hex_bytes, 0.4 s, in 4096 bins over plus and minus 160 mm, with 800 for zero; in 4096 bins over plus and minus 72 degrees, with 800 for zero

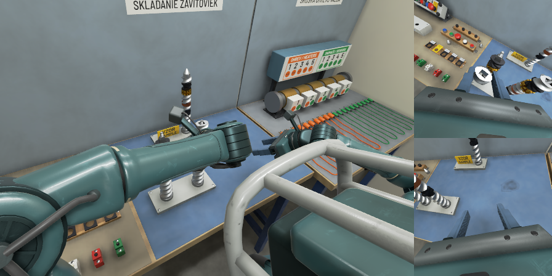R 223 506 567, -59 65 48, 63 0 78, 62. L -68 382 382, -61 64 46, 61 1 79, 39. Base. Camera 651, 5 64 76, 100 -7 0

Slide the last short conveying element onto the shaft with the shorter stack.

8008008008008008006EE8509AC7A08A680477EFFF800800800
